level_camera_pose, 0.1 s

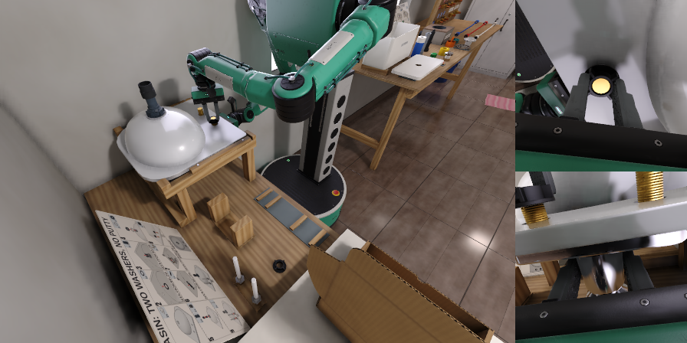R -234 577 841, -70 -12 -70, -71 1 71, 44. L -196 494 807, 0 100 0, -98 1 -19, 26. Base. Camera 751, -3 70 71, 100 5 0
R442644460430488430429501571044 L451623452500600500402501481026 B500500500

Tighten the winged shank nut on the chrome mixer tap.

R442643460430487430429501571025 L451624452501600500403501525020
